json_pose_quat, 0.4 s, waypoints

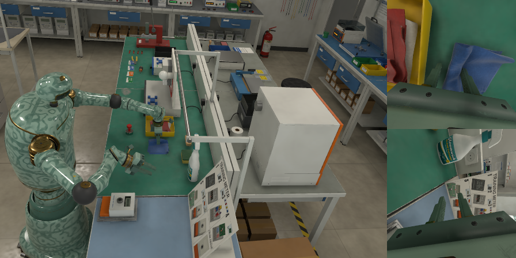R 576 -200 969, 87 0 -50, 50 -2 87, 30. L 628 241 818, 3 -4 -100, 0 -100 4, 46. Base. Camera 533 -1404 2107, 15 80 -58, 99 -12 9
{"right": {"position": [0.576, -0.200, 0.969], "rotation": [0.349, 0.617, 0.607, 0.358], "gripper": 0.030}, "left": {"position": [0.628, 0.241, 0.818], "rotation": [0.022, 1.000, 0.003, 0.016], "gripper": 0.046}, "base": [0.000, 0.000, 0.000]}

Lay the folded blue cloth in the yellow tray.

{"left": {"position": [0.628, 0.240, 0.815]}}
